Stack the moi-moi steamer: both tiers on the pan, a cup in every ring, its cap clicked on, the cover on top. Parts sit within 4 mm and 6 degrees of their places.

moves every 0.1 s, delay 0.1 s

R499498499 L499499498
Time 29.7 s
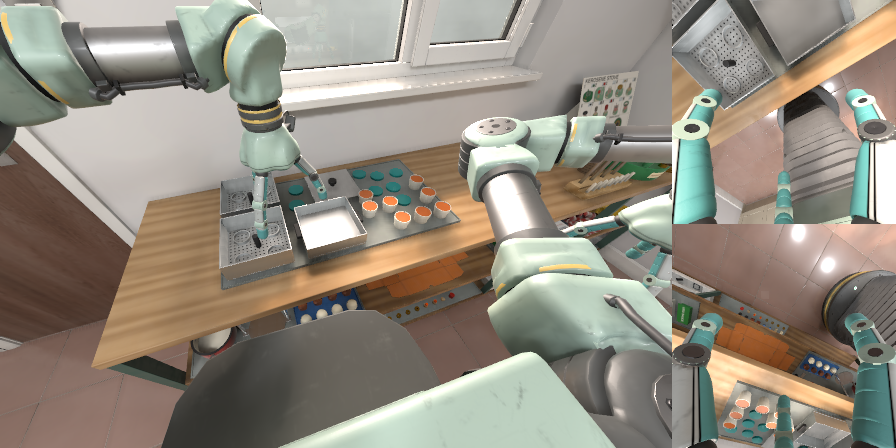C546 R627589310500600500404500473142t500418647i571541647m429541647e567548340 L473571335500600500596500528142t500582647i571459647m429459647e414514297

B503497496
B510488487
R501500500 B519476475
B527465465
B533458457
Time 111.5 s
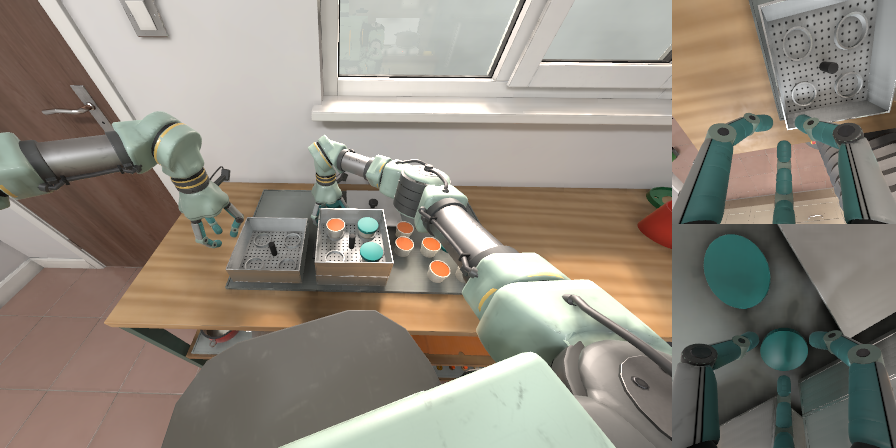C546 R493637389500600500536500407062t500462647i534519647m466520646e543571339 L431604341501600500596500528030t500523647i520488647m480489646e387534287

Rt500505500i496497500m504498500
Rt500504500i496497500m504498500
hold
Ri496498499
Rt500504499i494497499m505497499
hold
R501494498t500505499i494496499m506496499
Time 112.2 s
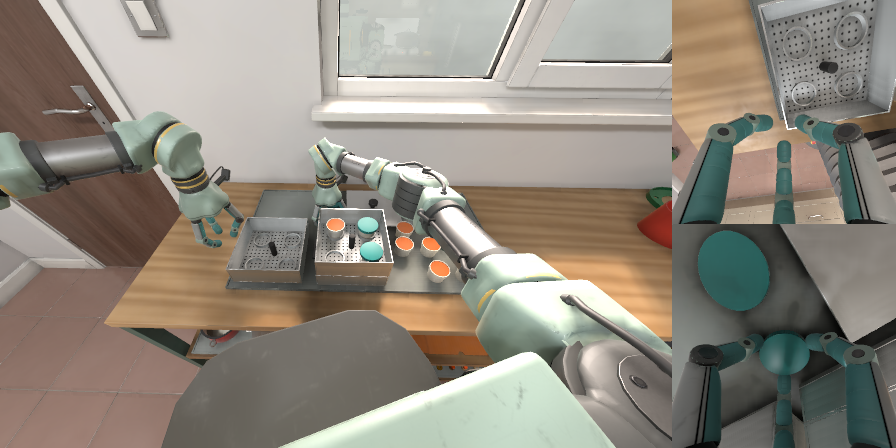C546 R493638389500600500536500407056t500465647i531518647m468519646e542571339 L431604342501600500596500528030t500523647i520488647m480489646e387534287

R501482498
R500466499
R500452499
R500443498
R501439498
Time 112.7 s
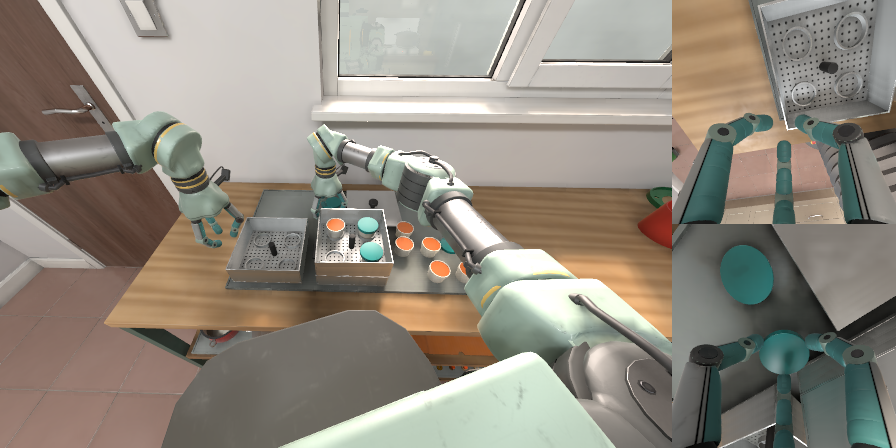C546 R493624389500600500536500407055t500465647i531518647m468518647e545563340 L431604341501600500596500528030t500523647i520488647m480489646e386534287

R502442494500497500500
R504448486500492500500
R507461474500487500500
R510477463500484500500e529493501
R513491455499482500500
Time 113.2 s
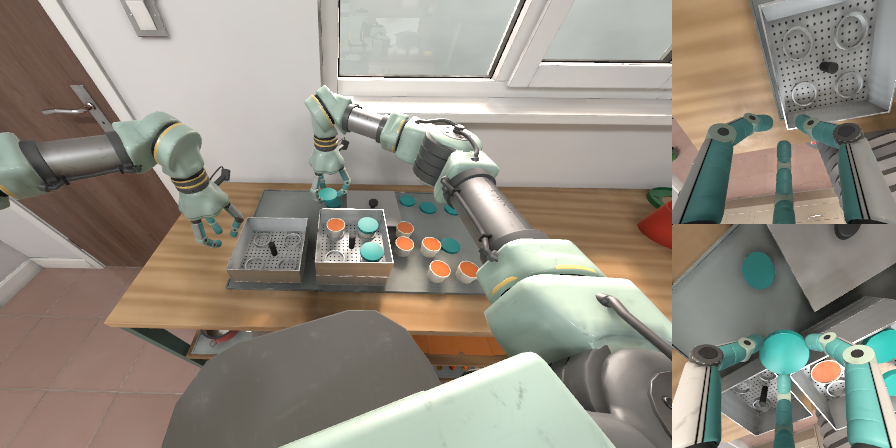C546 R495605382500600501547501412055t500465647i531518647m468518647e553551341 L431604341501600500596499528030t500523647i520488647m480489646e387534287

R513500451499480500500
R513503453499481500500
R511504458499484500500
R508504469499489500500
R504503482
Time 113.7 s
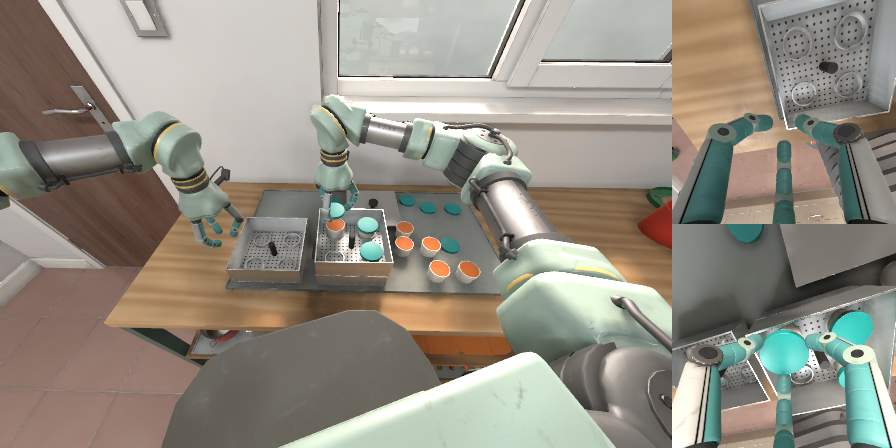C546 R499606364500600501568500426055t500465647i531518647m468518647e566553340 L431604342501600500596500528030t500523647i520488647m480489646e386534287

R502503492
hold
hold
hold
hold
R500507499
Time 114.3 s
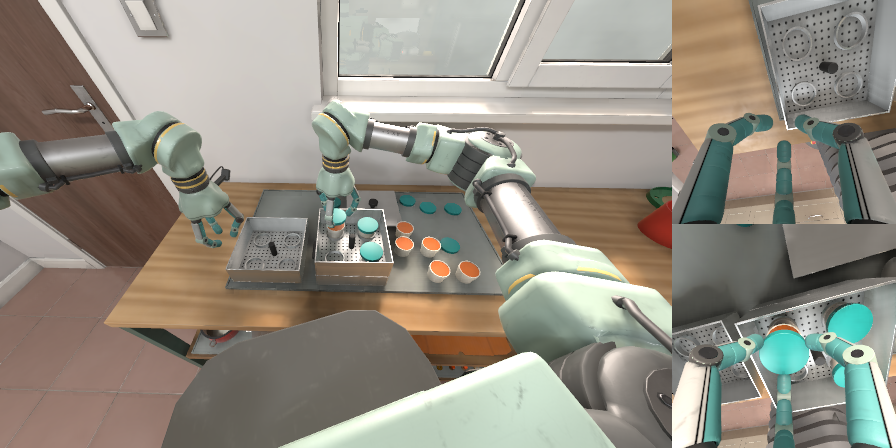C546 R500607362500600500569500428055t500465647i531518647m468518647e566554340 L431604342501600500596500528030t500523647i520488647m480489646e386534287

R500515499
R500520499
R501518499
R501513499
R501508499t500504499i496497499m504497499
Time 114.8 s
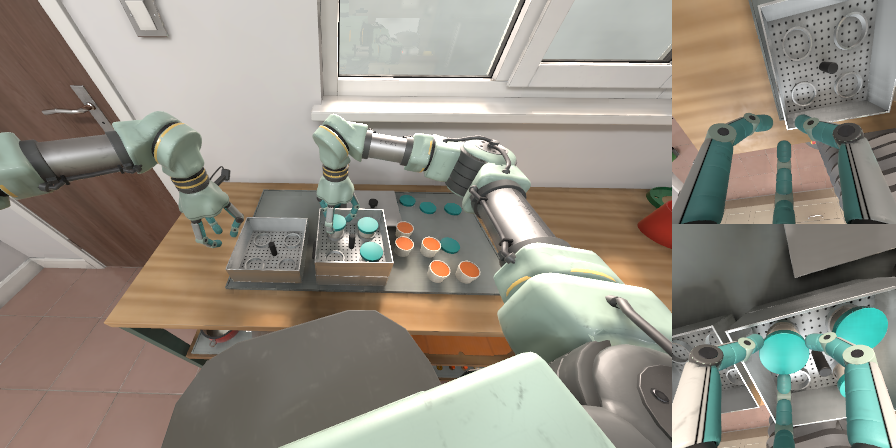C546 R500614362500600500569500428055t500465647i531518647m468518647e567558340 L431604342501600500596500528030t500523647i520488647m480489646e386534287

R500504499t500501500i499499500m501499500
R500502499t500499500i501500500m499500500
Rt500498500i502501500m498501500
Rt500497500i503502500m497502500
Rt500496500i503502500m497502500
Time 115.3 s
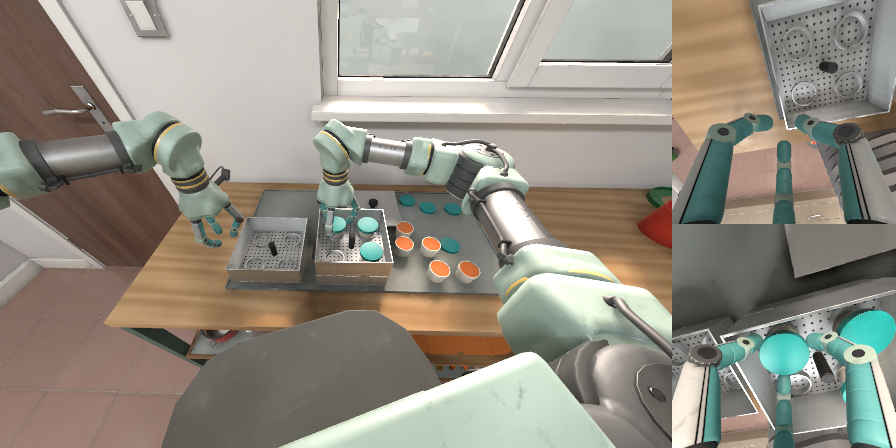C546 R500615363500600500569500428060t500463647i533519647m466519647e567559340 L431604342501600500596500528030t500523647i520488647m480489646e386534287

Rt500496500m498501500
hold
hold
R500493499
R500488498t500505500i496497500m504498500
R500488498t500506500i495497500m509495500
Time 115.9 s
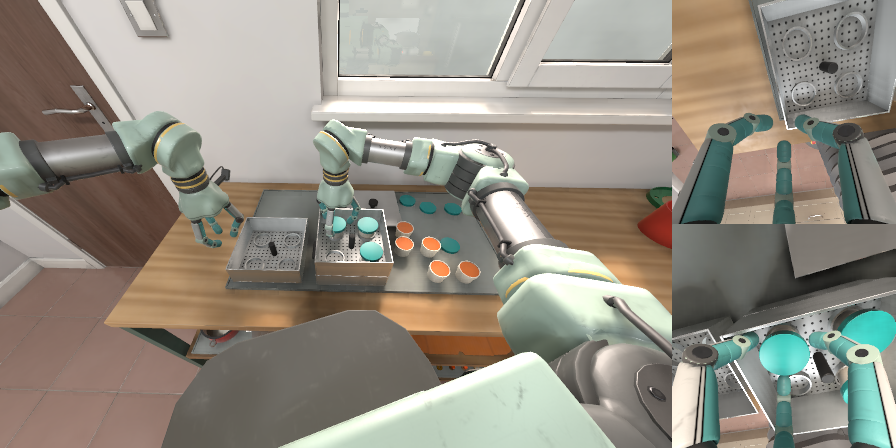C546 R500615363500600500569500428065t500459647i535520647m465520647e567558340 L431604342501600500596500528030t500523647i520488647m480489646e386534287

R500492498t500506500m506497500
R501497499t500506500i495497500m505497500
R501500500t500502500i498499500m501499500
R500504499t500505498i494496498m506496498
R500507499t500502500i497499500m502499500
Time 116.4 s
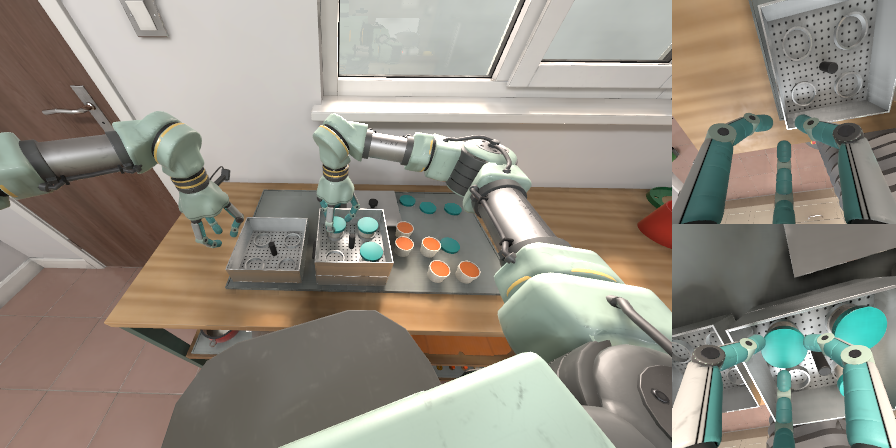C546 R500613362500600500569500428049t500468647i529516647m472516647e567558340 L431604342501600500596500528030t500523647i520488647m480489646e386534287

R500509499t500505499i494497499m505497499
R500510499t500506499i493496498m507496498
R500511499500499500500t500506498i491495497m508495497
hold
R501504499t500502499i494497498m505497498
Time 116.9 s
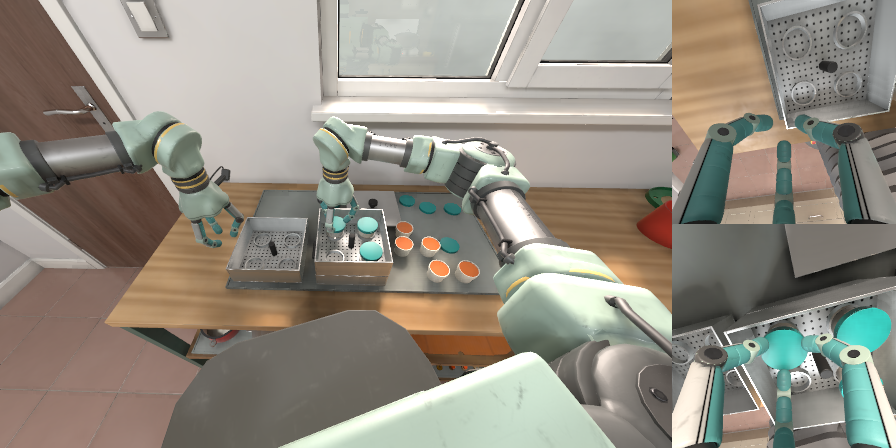C546 R500614363500600500569500428044t500472646i527516646m474515646e566559340 L431603342501600500596500528030t500523647i520488647m480489646e386534288

R501496499t500496500i499500500m499500500
R501494499t500493501i504502501m496503501
Rt500492501i505503501m495503501
hold
Ri502501500
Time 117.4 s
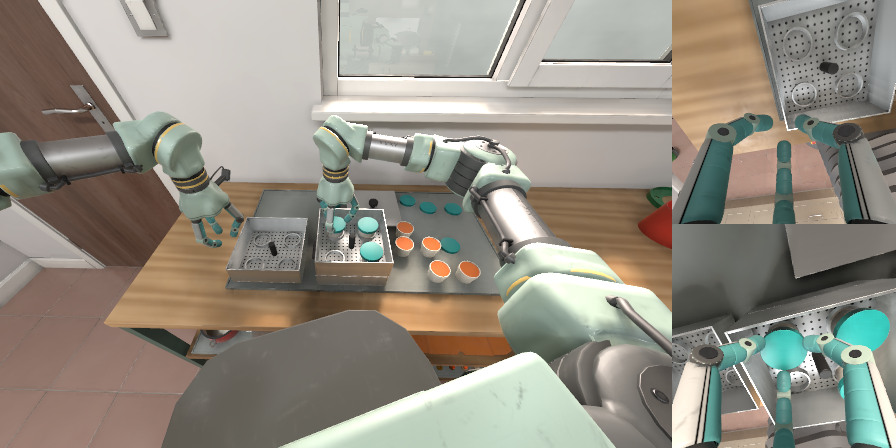C546 R500613362500600500570500428054t500465646i530517646m470517646e567557339 L431604342501600499596500528030t500523647i520488647m480489646e387534287

hold
hold
R501483499t500496500i504502500m496503500
R503468498500499500500
R513459494500496500500e512477498
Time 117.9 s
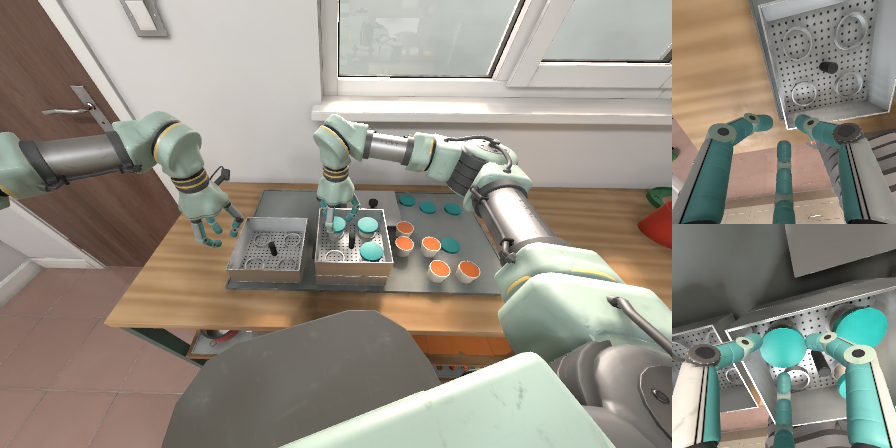C546 R500610362500600500570500428060t500462646i532519646m467519646e567554340 L431604342501600500596500528030t500523647i520488647m480489646e386534287

R526465488500492500500e524483495
R541480483500489500500
R552494479500487500500
R559505476500486500500
R561509474499485500500
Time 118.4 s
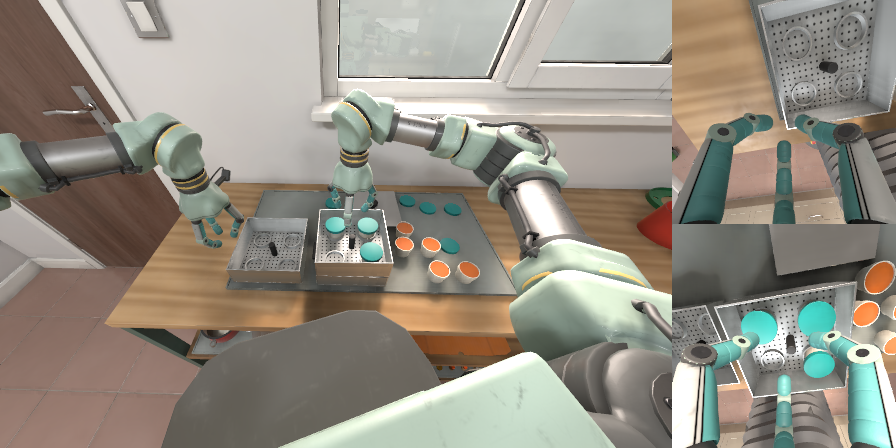C546 R514601357500600501579501438065t500460646i535520646m465520646e584551335 L431604342501600500596499528030t500523647i520488647m480489646e386534287

R561511474499485500500
R561511474500485500500
R561511474500485500500
R561511474500485499500
R560515475499485499500
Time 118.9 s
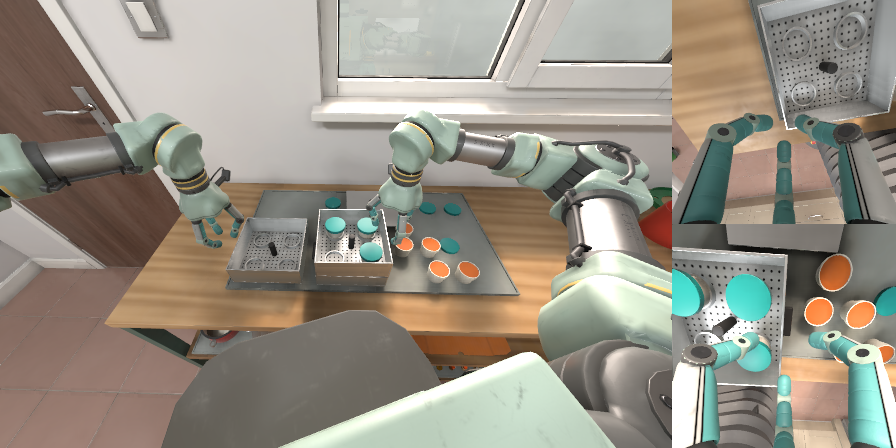C546 R541606346499600501591501457065t500460646i535520646m465520646e609552320 L431604342501600500596500528030t500523647i520488647m480489646e386534287

R558520475499485499500
R556524476500485500500
R552526478500486500500
R542527482500488500500
R529526487500491500500
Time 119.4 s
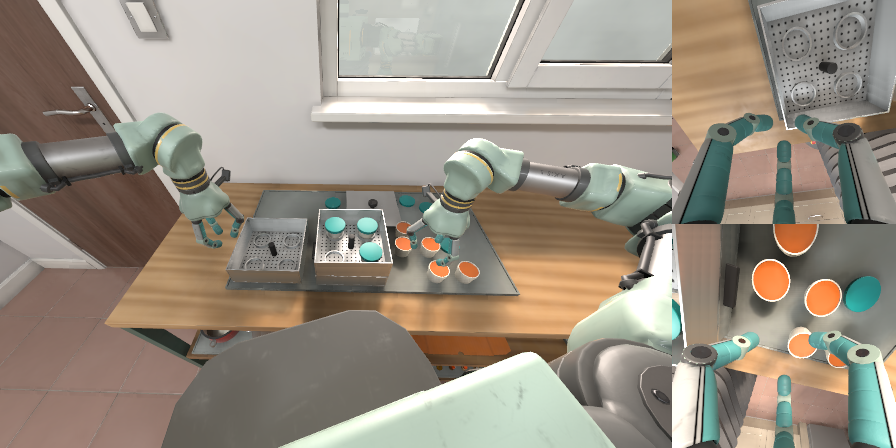C546 R565616336499600500598501478065t500460646i535520646m465520646e627554299 L430604342501600500596500528030t500523647i520488647m480489646e386535288

R515519492
R506511496
hold
hold
hold
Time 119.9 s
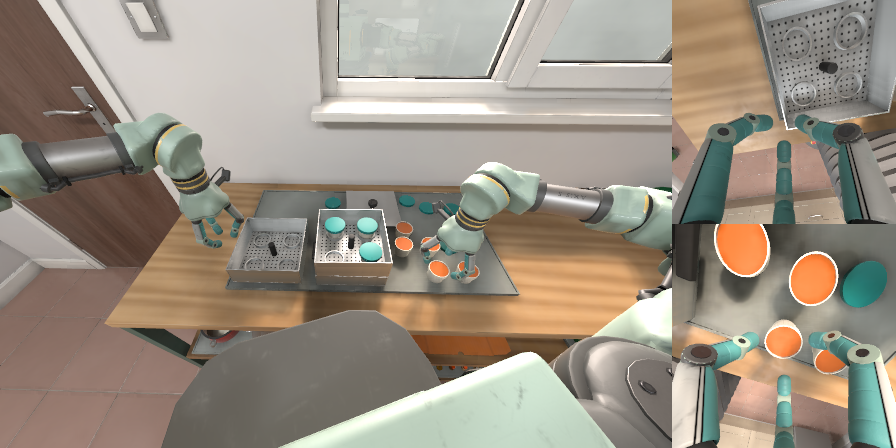C546 R570623334499600500599501484065t500460646i535520646m465520646e629555295 L430604342501600500596500528030t500523647i520488647m480489646e386535288

R499498499
hold
R498498500
hold
R498498499
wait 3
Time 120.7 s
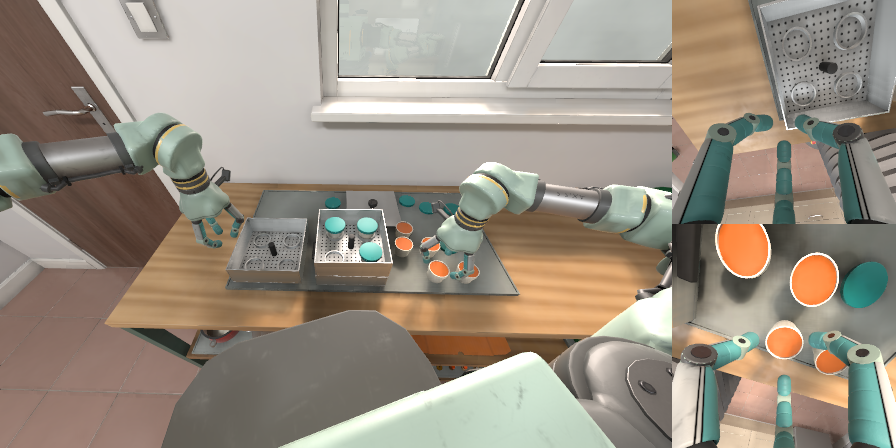C546 R570622334499600500599501484065t500460646i535520646m465520646e629555296 L430604342500600500596500528030t500523647i520488647m480489646e386535288

R499508499
R499518498500500499500
R499523498
R499520498t500504500i497498500m503498500
R500513499t500507500i494497500m506496500
Rt500504499i495497499m505497499
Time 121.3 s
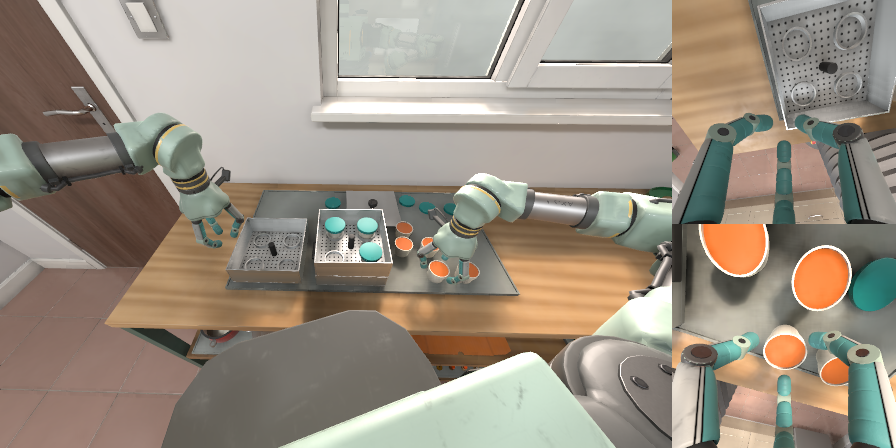C546 R570630334500600500599500484062t500462646i534519646m466520646e628558297 L430604342500600500596500528030t500523647i520488647m480489646e386535288

Rt500502500i498499500m502499500
R499499499t500504500i496498500m504498500
Rt500503501
Rt500504500
Ri496498499m504498499
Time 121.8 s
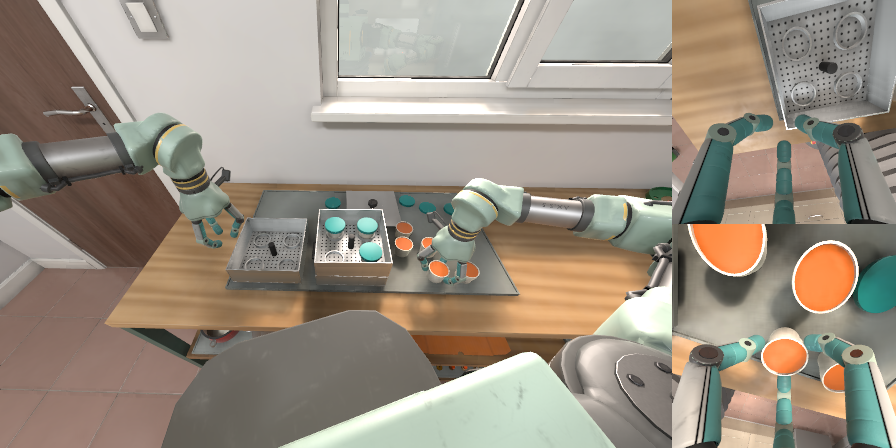C546 R570631334500600500599500484050t500468647i529517647m471517647e628558297 L430604342500600500596500528030t500523647i520488647m480489646e386535288

Rt500507498i490494497m510494497
R498493499500499500500t500512496i483490494m516490494
R496481499500498500500m517490494
R488468500501494500500m516491494
R476458500501488500500i484492494m516492494
R465453501500483500500
R460451502500480500500
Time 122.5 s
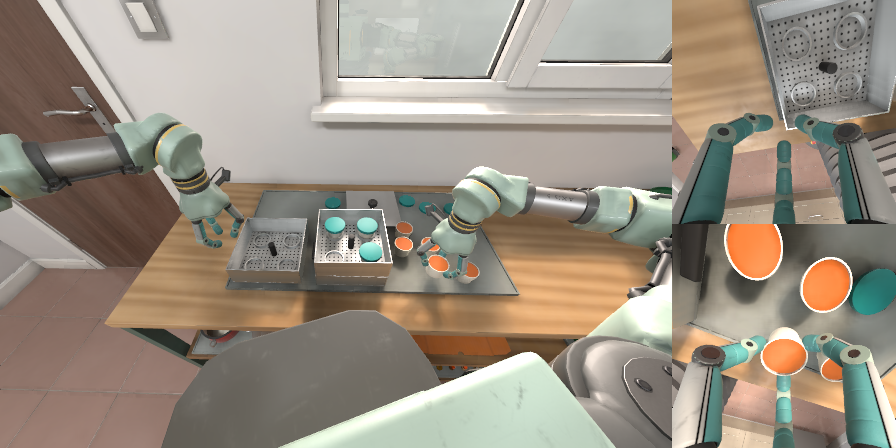C546 R565621334500600501600500493048t500469646i528516646m472516646e625555301 L430604342500600500596500528030t500523647i520488647m480489646e386535288

R458452502500480500500
R457453502500480499500
R454461502500480499500
R449473502500480500500
R443486502500481500500e450488541
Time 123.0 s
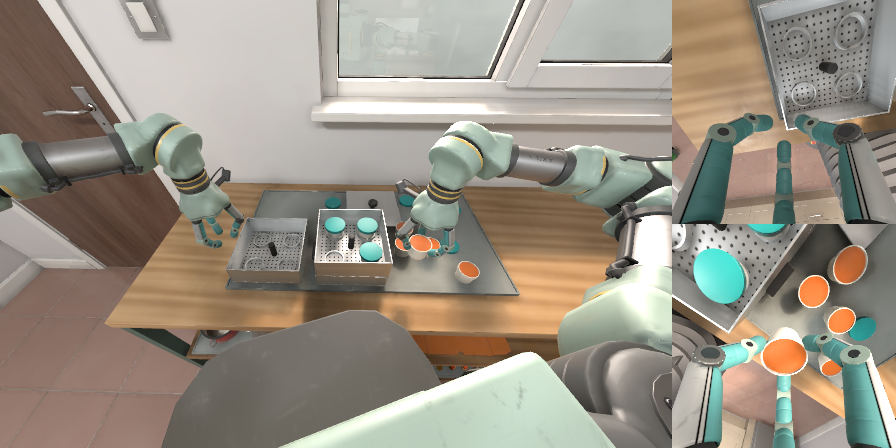C546 R547602336500600501597499523048t500469646i528516646m472516646e612549318 L430604342500600500596500528030t500523647i520488647m480489646e386535288

R439493503500481500500
R437496503500480500500
R436496503500480500500
R436497503500480501500
R437497503500480501500
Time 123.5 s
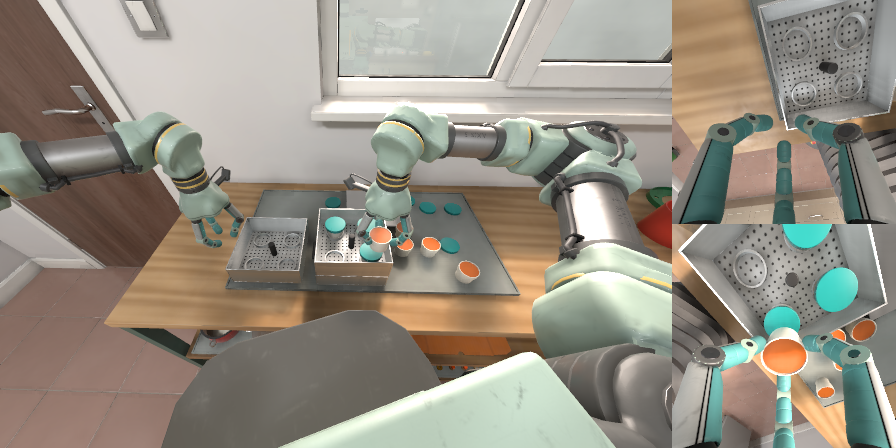C546 R521599337501600500587499550048t500469646i528516646m472516646e587545333 L431604342500600500596500528030t500523647i520488647m480489646e386534287

R443498503500482501500
R453498502500485500500
R467499501501489500500
R482500500
hold
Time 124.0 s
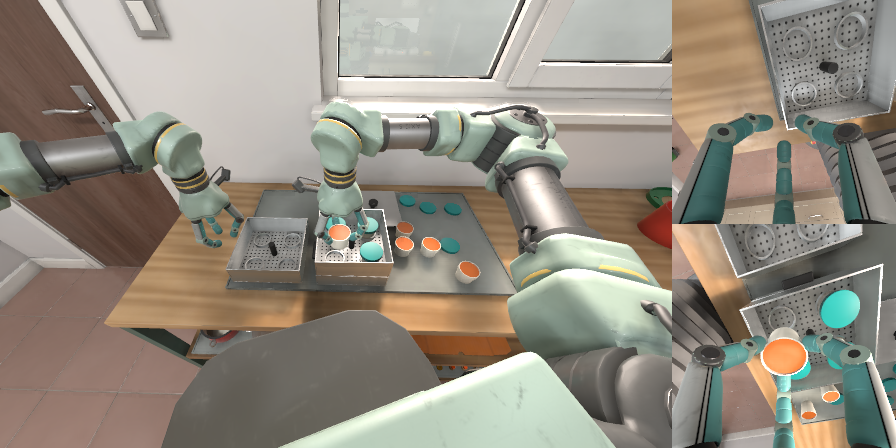C546 R500599339501600500573499569048t500469646i528516646m472516646e569543339 L431604342501600500596500528030t500523647i520488647m480489646e387534287

R499500499500499501500
hold
hold
hold
hold
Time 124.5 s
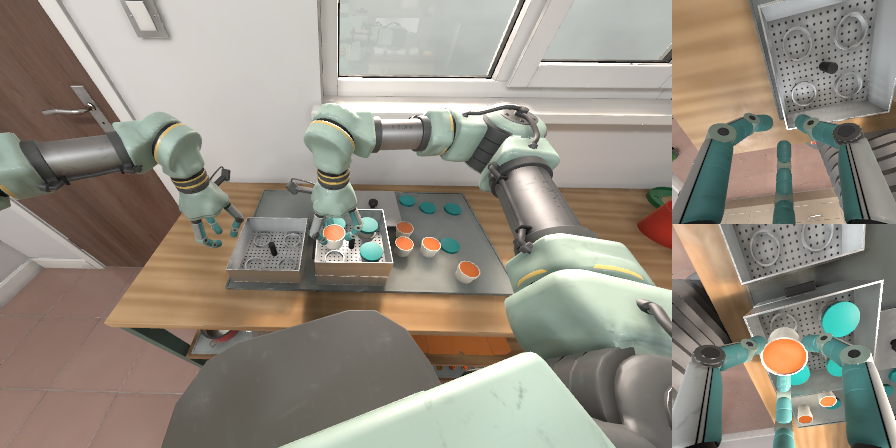C546 R499600339500600500572500570048t500469646i528516646m472516646e569543339 L431604342501600500596500528030t500523647i520488647m480489646e386534287

R501499499
R502499499
hold
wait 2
R501512498
R501525498
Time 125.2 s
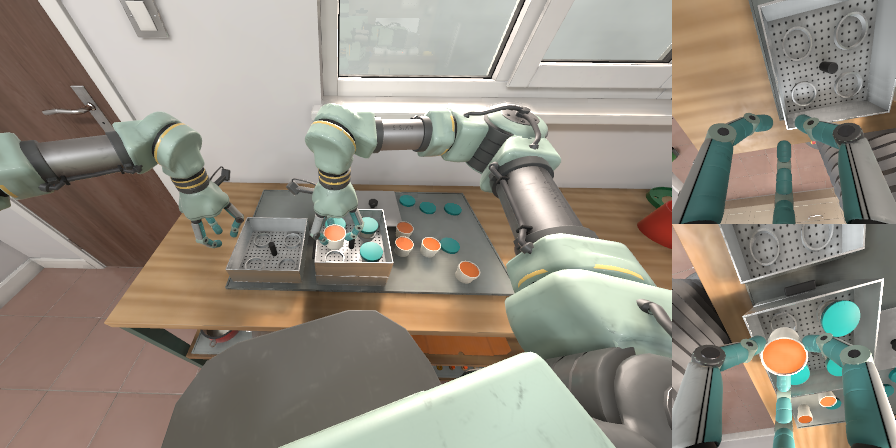C546 R499600339500600500572500570048t500469646i528516646m472516646e570544339 L431604342501600500596500528030t500523647i520488647m480489646e386534287

R501537498
R500539499
R500534499
R500525498t500509497i488494496m512494496
R500514499t500503499i496498499m504498499
